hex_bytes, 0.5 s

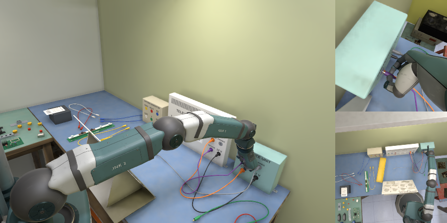R 371 618 781, -10 76 64, 56 58 -60, 0, tips 18 35 106, 19 54 108, 7 45 63. Base. Camera 720, 2 43 90, 100 -5 0

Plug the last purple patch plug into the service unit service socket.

84280280C800800800FFF8078677BA8157937AC800800800800800800
